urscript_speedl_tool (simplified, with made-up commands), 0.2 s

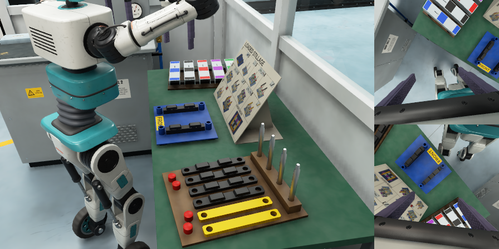R -52 413 1257, 0 100 0, -73 0 68, 128. L -316 375 1435, 0 100 0, 73 0 -68, 128. Base. Camera 1539, -2 55 84, 100 4 0

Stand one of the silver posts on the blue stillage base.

right: speedl(in_tool([0.003, -0.002, -0.002, 0.00, 0.00, 0.00]), a=5)
right: rq_move(0)
left: speedl(in_tool([0.000, 0.000, 0.000, 0.00, 0.00, 0.00]), a=5)
left: rq_move(0)
set_base([-0.009, 0.000, -0.23])
